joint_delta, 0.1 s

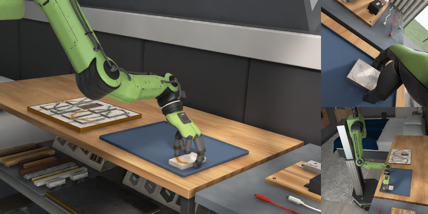R joints -4 34 85 -91 105, 342 -491 21, 1 2 -100, -27 -96 -2, 68, tips 15 5 124, 23 88 126, 6 88 126, -10 40 66. Torso joints 823. Base. Camera -795 -1046 518, 84 48 -26, 51 -86 5

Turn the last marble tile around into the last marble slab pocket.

R498503501501501501t500500500i500500500m500500500r500501499 B500500500
